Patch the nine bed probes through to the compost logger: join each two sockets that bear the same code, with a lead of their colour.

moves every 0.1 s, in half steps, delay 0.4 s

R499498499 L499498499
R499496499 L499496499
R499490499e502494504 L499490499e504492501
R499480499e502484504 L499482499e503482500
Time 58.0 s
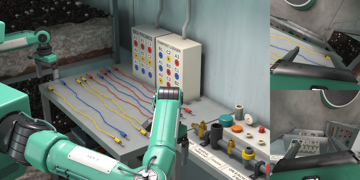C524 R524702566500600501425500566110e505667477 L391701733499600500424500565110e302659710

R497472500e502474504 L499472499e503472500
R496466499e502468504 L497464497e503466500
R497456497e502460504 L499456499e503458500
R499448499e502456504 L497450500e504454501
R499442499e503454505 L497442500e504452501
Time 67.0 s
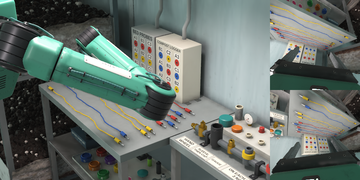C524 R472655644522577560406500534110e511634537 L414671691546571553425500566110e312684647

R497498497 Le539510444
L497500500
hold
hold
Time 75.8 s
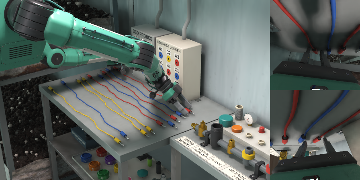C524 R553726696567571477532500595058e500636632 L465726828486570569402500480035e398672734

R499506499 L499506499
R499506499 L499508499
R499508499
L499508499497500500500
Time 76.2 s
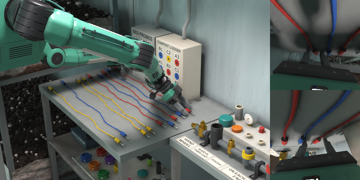C524 R553727696567571477532500595058e499637632 L465727828486570570402500480035e398672734

hold
hold
R503508497 L496508502
R507510495499500501460 L493508505499500501465
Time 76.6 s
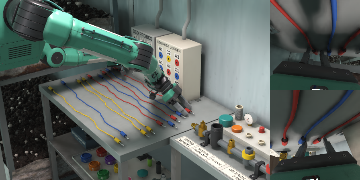C524 R553727696568570478532499595057e498637633 L465727828486570570402500480035e399672734

R507510495499500501460
R507510495499500501460
R504510493499502501465
hold
R501510490
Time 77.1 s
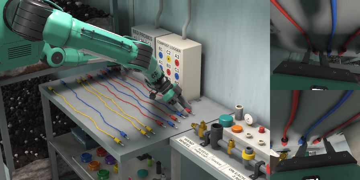C524 R553727697568570478532499595035e498637633 L465727828486570570402500480014e399671735

R501510490499500501500
hold
hold
L500498500500500500500
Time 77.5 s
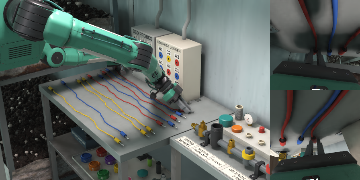C524 R554727697567570478532499595014e498637634 L465727828486570570402500480013e399672734

hold
hold
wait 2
L499498499500500500510
L500498497500500500508
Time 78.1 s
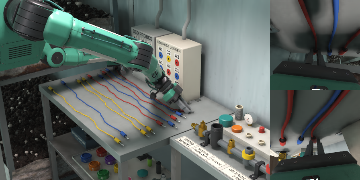C524 R554727697567570478532499595014e498637633 L465727828486571570402500480013e399672734

hold
L500498497
L499500499
L496502504
L493506510
L491508513499500501500
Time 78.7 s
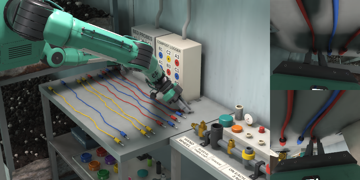C524 R554727697567570478532499595014e498637633 L465727829486571570402500480021e399672734

L494508513499500501479
hold
L495508509
hold
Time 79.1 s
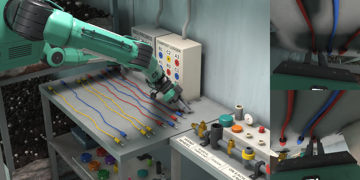C524 R554727697567570478532499595014e498637633 L465727829486571569402500480021e399671735

hold
hold
R491496489499494501500 L484486494500506500500
R478482486499488501500 L475462483500514500500
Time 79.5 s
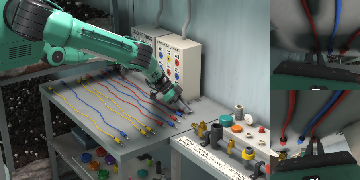C524 R554727696567570478532499595014e498637633 L465727830487571569402500481013e399671736

R466462483499482501500 L471434469501522501500
R459448482500476500500 L472420456503528500500
R456452493500474500500 L484426446501530499500
R456462507500474500500 L502434438500532500500
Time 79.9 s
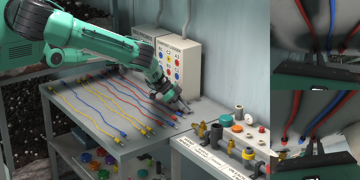C524 R552726696568571480528500596014e501636629 L462724829490571569401500485013e394675733

R456474522500474500500 L519442428500534503500
R455480532500474500500 L528444421500536500500
R453484541500472500500 L536444412500538500500e474512475
R449486545500470500500 L539446406500538500500e480510480
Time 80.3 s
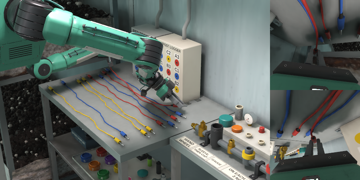C524 R543717695570571492511500599014e507629620 L459709818505571570400500507013e382683724

R448488550501468501500 L541448403500538500500e486508482
R448492555501468501500 L548450401499540499500
R454494558500470500500 L550452402499540499500
R455496559500470500500 L551454404499538499500
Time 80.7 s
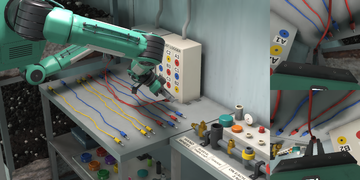C524 R534714703570571506491500600014e508626621 L466698801523571567406499533013e376686717

R465496554500474500500 L552456409500538500500
R471496547501476501500 L551460416500536500500
R484498542501478501500 L547466429499532499500
R494500543500480500500 L545474444499526499500
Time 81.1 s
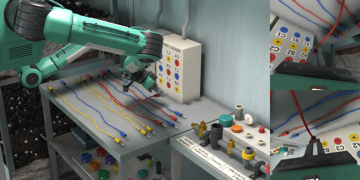C524 R524713715567571522469500595014e507625626 L477688780541571557419500558013e375687713

R508502545500484500500 L552482463500524500500
R518504546500486500500 L557492478500522500500
R521504540500486500500 L556498497500516500500
R519504533500488500500 L550504504499512499500
